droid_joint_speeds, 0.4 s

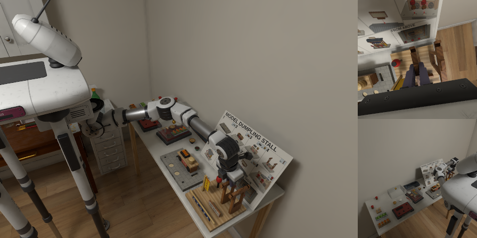R joints 22 103 95 67 91 89 94, 652 -525 149, 25 -1 -97, -4 -100 0, 11. Torso joints 600. Base. Camera 156 -895 862, 44 70 -56, 85 -53 1

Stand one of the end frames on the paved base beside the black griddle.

[0.02, 0.09, -0.05, -0.07, -0.06, 0.09, 0.05, 1.00, 0.000, 0.000, 0.000, 0.000]
